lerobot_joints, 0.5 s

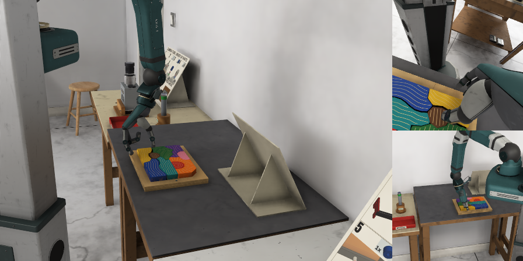R joints 29 72 101 33 -132, 327 -190 58, -20 -40 -89, -36 88 -31, 37, tips 15 11 125, 15 83 126, 7 43 74. Torso joints 909. Base. Camera -734 -574 557, 92 18 -36, 20 -98 4
{"j1.pos": 29.3, "j2.pos": 71.8, "j3.pos": 100.9, "j4.pos": 32.6, "j5.pos": -132.2, "grip.pos": 39, "thumb_x.pos": 15.0, "thumb_y.pos": 11.0, "thumb_z.pos": 124.6, "index_x.pos": 15.3, "index_y.pos": 83.2, "index_z.pos": 125.9, "middle_x.pos": 6.6, "middle_y.pos": 43.2, "middle_z.pos": 74.2, "t1.pos": 908.6, "forward.pos": 0.0, "left.pos": 0.0, "turn_left.pos": 0.0}

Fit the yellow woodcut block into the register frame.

{"j1.pos": 28.8, "j2.pos": 56.6, "j3.pos": 114.8, "j4.pos": 34.3, "j5.pos": -132.3, "grip.pos": 42, "thumb_x.pos": 15.1, "thumb_y.pos": 8.6, "thumb_z.pos": 124.5, "index_x.pos": 15.4, "index_y.pos": 84.7, "index_z.pos": 125.9, "middle_x.pos": 6.6, "middle_y.pos": 43.2, "middle_z.pos": 73.6, "t1.pos": 908.5, "forward.pos": 0.2, "left.pos": 0.0, "turn_left.pos": 0.0}
